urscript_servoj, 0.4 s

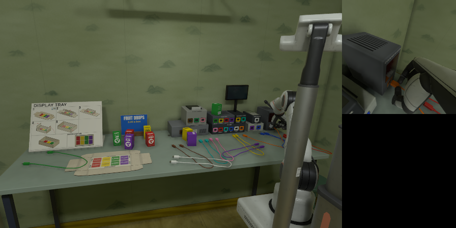R joints 30 39 71 -39 39 68, 761 -445 845, 38 6 -92, 14 -99 -1, 2, tips 25 48 154, 26 80 157, 10 64 89, -15 61 79, -32 60 72. Torso joints 344. Base. Camera -563 670 1391, 94 -21 -27, -21 -98 1
servoj([0.5312, 0.6867, 1.2338, -0.6861, 0.6855, 1.1893])
rq_move(250)
set_thumb([0.025, 0.048, 0.154])
set_index([0.026, 0.080, 0.157])
set_middle([0.010, 0.064, 0.089])
set_ring([-0.015, 0.061, 0.079])
set_little([-0.032, 0.060, 0.072])
set_torso([0.344])
set_base([0.000, 0.000, 0.0000])

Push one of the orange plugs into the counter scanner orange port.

servoj([0.5216, 0.7005, 1.2117, -0.7087, 0.7099, 1.2137])
rq_move(255)
set_thumb([0.030, 0.073, 0.141])
set_index([0.031, 0.057, 0.143])
set_ring([-0.015, 0.062, 0.078])
set_little([-0.031, 0.060, 0.071])
set_base([0.000, 0.000, 0.0002])
